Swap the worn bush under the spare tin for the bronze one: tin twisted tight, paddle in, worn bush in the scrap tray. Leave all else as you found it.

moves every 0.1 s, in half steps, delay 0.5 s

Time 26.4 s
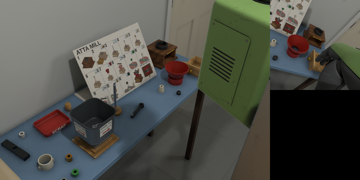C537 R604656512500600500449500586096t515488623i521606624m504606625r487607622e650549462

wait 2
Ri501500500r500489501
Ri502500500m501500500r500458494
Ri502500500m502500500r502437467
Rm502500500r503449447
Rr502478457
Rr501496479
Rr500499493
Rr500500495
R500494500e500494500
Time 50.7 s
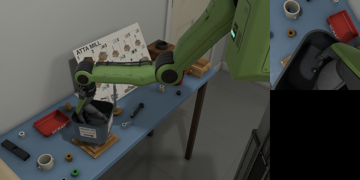C537 R466686439558581489422559521088t514500626i524605624m509601627r490540566e530622437

Rt502457479m496524489
Rt503457479m495525489
Rt504457479m495526488
R501506501t505457479m495526488
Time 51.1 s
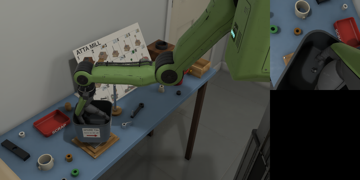C537 R467686439559581496420559510089t512500626i524605624m510602627r490540566e530621437

R500506503500494497500t506456479m495526488
R500506503500484497500t507456479m495526488
R502506504500474497500t506456479m495527488
R502506504500468497500t506456479
R502506504500464497500
R502506504500460497500
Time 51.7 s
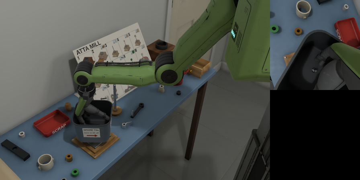C537 R467686439559581497420559509088t512501626i524605624m508602626r490540566e529621437

R502506504500460497500t505455479m497526488
R502506504500460497500
R502506504500460497500
R500504503500460497500m498526488
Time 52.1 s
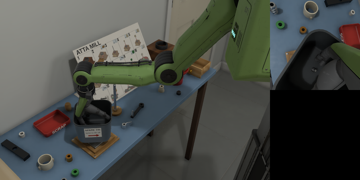C537 R467685440559580506420560496088t516502627i524605624m506603626r490540566e529621436

R500504503500460497500
R499504504500460497500t505455479
R499504504500462497500m499525488
R500504503500462497500m499524488
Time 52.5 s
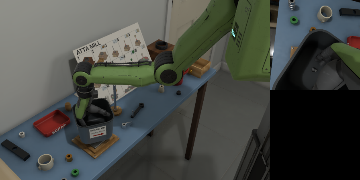C537 R467685441556580522424560474088t516502627i524605624m505603626r490540566e529621436

R500504503500466497500t504455479
R500504503500474497500t506455479
R500504503500484497500m499525489
hold
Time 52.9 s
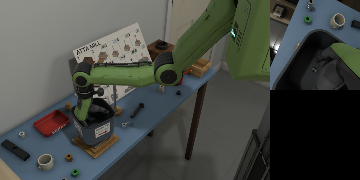C537 R467685442548580536435560454088t516502626i524605624m505604626r490540566e529621435

R500504503501496499500m500525489
Rt505455479
hold
Rt506455478
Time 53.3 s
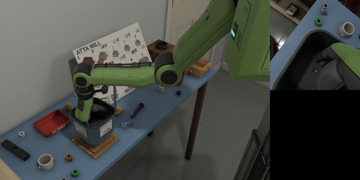C537 R466685443539580545447560440088t515502626i524605624m506603626r490540566e529621434

Rt501487496i500490501m500501497
R503502503t500500498i500486501m500492499
Ri500487500m500491499
R503500505t500501498i500489500m500489500
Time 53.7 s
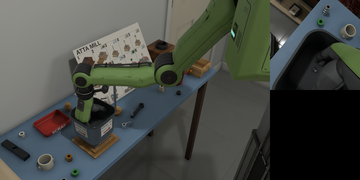C537 R466685443538580547449560438088t516502626i524605624m507605626r490540566e529621434

R503496505t499505499i500488500m500488500
R503496505t499509499i500489500m500488500
R502498504501504501500t499510500i500495500m500488500
R500500503502512504500t500509500i500497500m500495500
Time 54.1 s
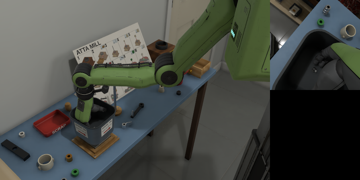C537 R466685443538580547449560438079t515502626i524593626m506598625r490540566e529621434

R500500500502522507500t500504500m500496500
R499502499501530511500t500503500m500498500
R499502499501534511500t501510498i499493499m500493498r500500499
R497500500499536513500t500501500i500499500m500499500r500500499
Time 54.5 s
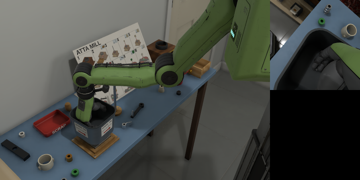C537 R467685444538580547449561439058t515509624i524580625m506584625r490540566e529622435

R497502500499534516500i500501500r499500500
R499504499498528520500r500500501
R498504496497522527500
R500502494499518534500
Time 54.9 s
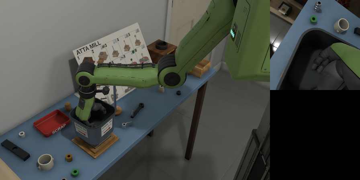C537 R467685444541582541436557449048t515515625i524578625m506578625r490540566e532623435

R500504494499514537500
R500504494496510537500
R497506495496510537500
R497506495495512536500
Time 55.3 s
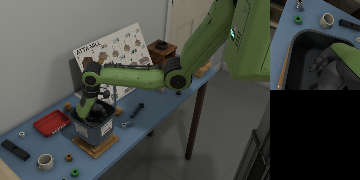C537 R466686443538587531419547465046t515516624i524577625m506577625r490540566e537626436

R498506496495510533500
R500504497496508526500
R501502499497506516500
R500500497499502507500
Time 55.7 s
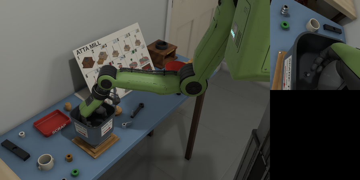C537 R465687442516595526406523474047t515516625i524578625m506578625r490540566e550631435

R499500499500500503500
hold
hold
Rt500487500i497514500m498514500
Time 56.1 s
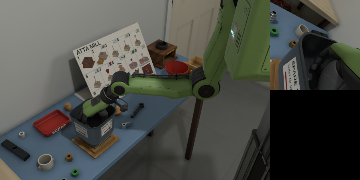C537 R464688441497597522402502480047t515516625i524578625m506578625r490540566e561634434

Rt501480501i497511501m498518502
Rt502475499i498518499m498518501
Rt502474494i501517497m499518499
Rt501474489i502517496m500518497
Rt500481491i502517494m500518496
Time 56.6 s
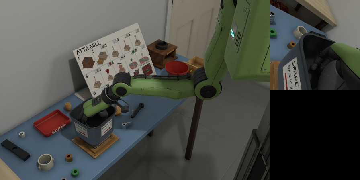C537 R464688441495597522402500480047t515516625i524578625m506578625r490540566e562634434

Rt500485492i501517493m500518495
Rt502488493i501516492m500517493
Rt503487492i501516491m499518493
Rt503485490i501516491m499517493
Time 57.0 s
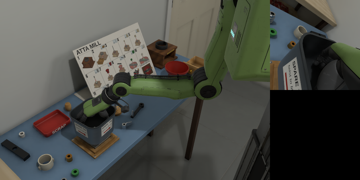C537 R464688441495597522402500480094t517489624i522598625m504599627r490540566e562634434

Rt503483489i500516491m498517492
Rt503483490i500515491m497517492
Rt503485492i501515490m496517492
R497494497i501515490
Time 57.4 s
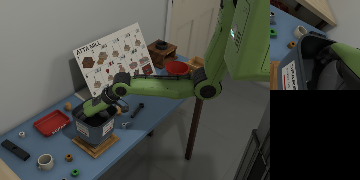C537 R464688441496597522402500480096t516480620i523613620m505614624r490540566e562634434

R497482497
R494466498
R493444496
R507434495
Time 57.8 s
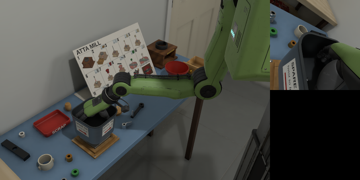C537 R464688441496597522402501480096t518483621i523617618m505617623r490540566e562634434

R538440494
R572456494
R596476494
R600492496
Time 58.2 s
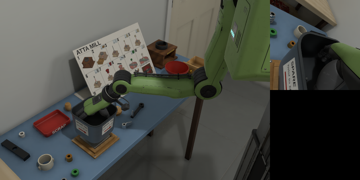C537 R465685441497597522402501480096t519486622i522619616m504620622r490540566e562634434

R582498495
R554498497
R524500497
hold
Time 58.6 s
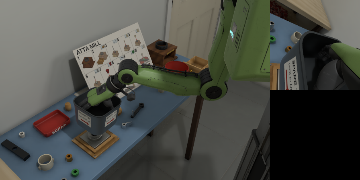C537 R471673440495597522402500480096t520488623i522622615m504622621r490540566e569635434

hold
hold
B500500498
B501500491
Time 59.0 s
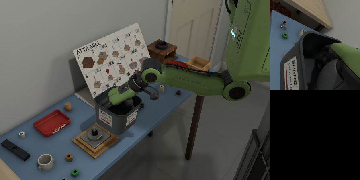C537 R489672439495597522402500481096t520488623i522622615m504622621r490540566e586635434

B502500479
R501498501500502500500 B504500466
B505500454
R501500501 B507500444
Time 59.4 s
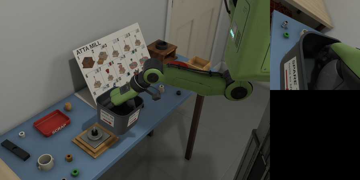C537 R489672439495597522402500481096t520488623i522622615m504622621r490540566e587634434

B507500436
R500498500 B508499429
B508499424
B509499422
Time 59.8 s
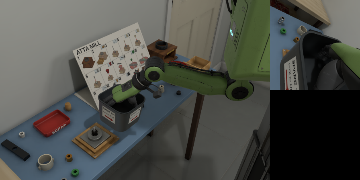C537 R492672445497597522401500486096t520488623i522622615m504622621r490540566e589634434

B509499421
B509499423
B509499426
B508499432
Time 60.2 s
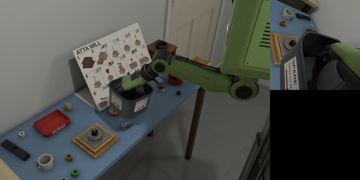C537 R501673463501597523400500505096t520488623i522622615m504622621r490540566e595634434

B507500439
B505500449
B504500459
B503500470
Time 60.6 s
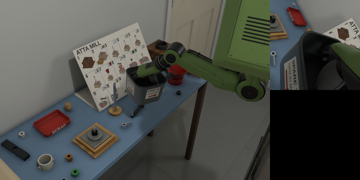C537 R517672482506597522404500528096t520488623i522622615m504622621r490540566e601634433

B502500482
R499498499
hold
R499498499
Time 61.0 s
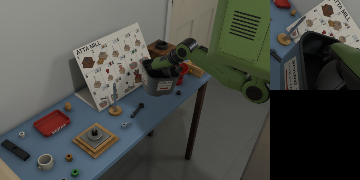C537 R532672494510597520411500545096t520488623i522622615m504622621r490540566e606634430

hold
R499500499500500500500
hold
R500498500
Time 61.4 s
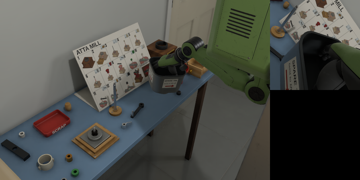C537 R538672498511597519414500550096t520488623i522622615m504622621r490540566e608634429

hold
hold
hold
R497502500498496493500
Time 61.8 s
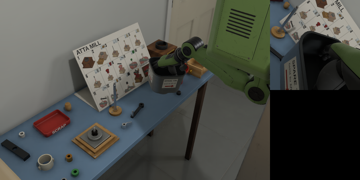C537 R538672497511597519413500550096t520488623i522622615m504622621r490540566e608634429

R495508503497492489500
R495534503495490488500
R495560503495490488500
R497574500497494492500
R497570500
R500556497
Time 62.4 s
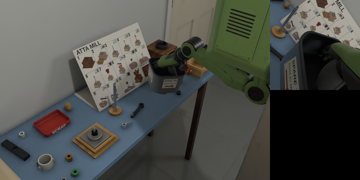C537 R538673498513597519413502549096t520488623i522622615m504622621r490540566e607635430

R500540497
R500528497
R500518500
R500508500
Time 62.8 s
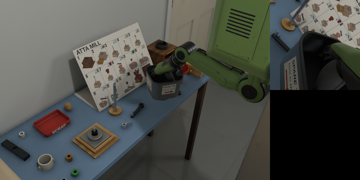C537 R537684498520597517411511544096t520488623i522622615m504622621r490540566e603635432

R500502500
hold
hold
R499496499t496499500i502487507m502482504
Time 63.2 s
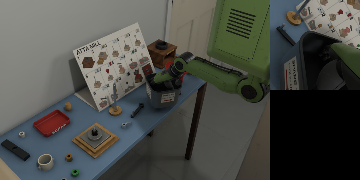C537 R537694498520597517411511543096t520488623i522622615m504622621r490540566e603635432

R499494499t495515501i502463511m502472504
R499494499500500500500t495515502
Rt498515502i500476504m501486501
Rt500506500i500487500m500488500
Ri500489500m500488500
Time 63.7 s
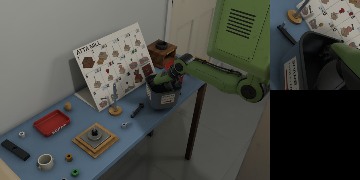C537 R537695498520597517411511543096t520488623i522622615m504622621r490540566e603635432

Rt500501498i500495500m500488500
Rt500509500i500496500m500488500
Rt500512500m500495500
R500496500t500511500m500495500
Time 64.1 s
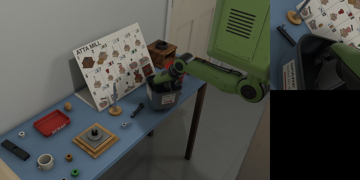C537 R537694498520597517411511543074t515501626i524586626m506595625r490540566e603635432

R500474500t500504499i499496499m500496499r500500499
R500448500t501519497i499488498m500487497r500500497
R500418500t500501500i500499500m500499500r500500499
R500400500500502500500t500499501i500504501r500500501
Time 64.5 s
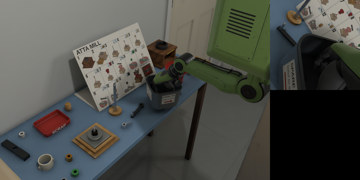C537 R537694498520597517411511543058t515506625i524577626m506580625r490540566e603635432

R500396506501504501500
R503406511505508507500
R507440522509512514500
R510474531514516523500
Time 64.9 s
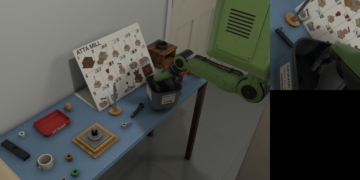C537 R537689498520597517411510543038t515519624i523571625m506572624r490540565e603635432

R513494533516518527500
R516496530516516530500
R514496526516514533500
R513492522515510535500
